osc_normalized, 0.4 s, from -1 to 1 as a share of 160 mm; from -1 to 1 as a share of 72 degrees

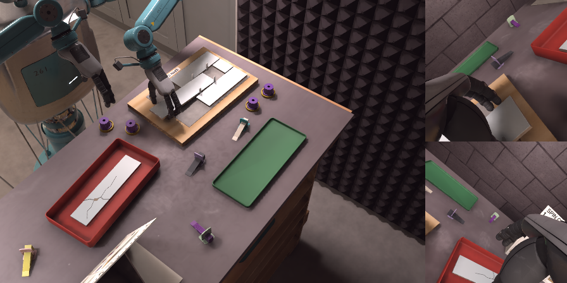R 508 -27 249, 0 0 -100, 100 0 0, 96, tips 15 -12 123, 21 106 124, 4 106 125. L 528 154 52, 1 -8 -100, -100 -6 -1, 68, tips 15 -5 125, 24 -88 126, 6 -89 126. Base. Camera 1367 -391 1130, -46 41 -79, 69 72 -3

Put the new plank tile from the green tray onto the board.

[0.000, 0.000, 0.000, 0.000, 0.000, 0.000, -1.00, 0.000, 0.000, 0.000, 0.000, 0.000, 0.000, 0.000, 0.000, 0.000, 0.002, -0.004, 0.005, 0.000, 0.000, 0.000, -0.42, 0.000, 0.000, 0.000, 0.000, 0.000, 0.000, 0.000, 0.000, 0.000, 0.000, 0.000, 0.000]
